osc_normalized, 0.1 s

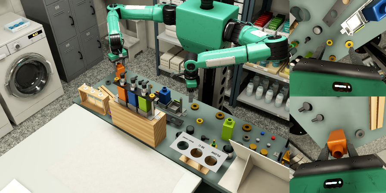R 493 -359 91, 0 1 -100, 94 -35 0, 49. L 537 201 167, 1 -1 -100, -76 -64 0, 72. Base. Camera 1535 810 1162, -56 -52 -65, -64 77 -7

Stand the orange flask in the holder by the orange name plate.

[-0.001, 0.002, -0.001, 0.000, 0.000, 0.000, 0.16, 0.006, 0.168, 0.007, 0.001, -0.001, 0.231, -0.31, 0.000, 0.000, 0.000]
